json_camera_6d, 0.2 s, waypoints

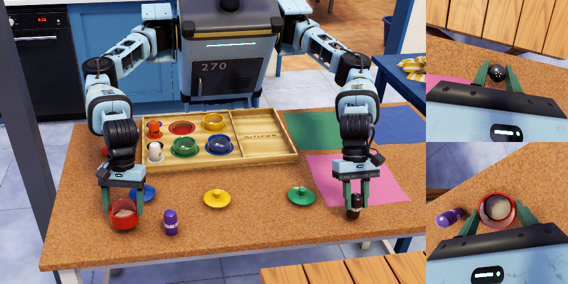R -233 175 1102, -3 94 33, -99 -6 8, 75. L 383 165 1131, 6 99 14, -99 8 -12, 35. Base. Camera 838, 0 -82 -57
{"right": {"position": [-0.233, 0.175, 1.102], "rotation": [-0.098, 0.324, -0.941, -0.995, -0.059, 0.084], "gripper": 0.075}, "left": {"position": [0.383, 0.165, 1.131], "rotation": [0.131, 0.132, -0.983, -0.989, 0.081, -0.121], "gripper": 0.035}, "base": [0.000, 0.000, 0.000]}

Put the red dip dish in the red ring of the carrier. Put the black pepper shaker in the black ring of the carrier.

{"right": {"position": [-0.229, 0.137, 1.084], "rotation": [-0.099, 0.323, -0.941, -0.995, -0.059, 0.085], "gripper": 0.069}, "left": {"position": [0.383, 0.150, 1.121], "rotation": [0.132, 0.134, -0.982, -0.989, 0.081, -0.121], "gripper": 0.029}, "base": [0.000, 0.000, 0.000]}
